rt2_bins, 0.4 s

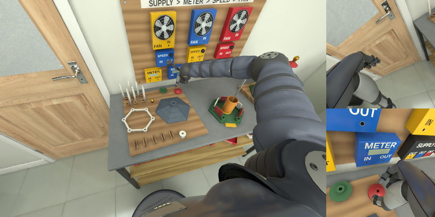R 682 -389 87, 23 20 -95, 64 -76 0, 17, tips 15 24 125, 16 69 126, 6 43 74, -10 40 66, -21 39 59. L 421 340 312, 0 0 -100, -100 0 0, 96, tips 15 12 123, 21 -106 124, 4 -106 125, -13 -107 122, -28 -104 102. Base. Camera 121 -32 598, 59 -27 -76, -41 -91 0

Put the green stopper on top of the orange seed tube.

0 165 178 108 128 129 82 208 128 128 128 128 128 128 128 128 128 128 128 128 128 128 128 128 128 128 128 128 128 0 128 128 128 128 128 128 128 128 128 128 128 128 128 128 128 128 128 128
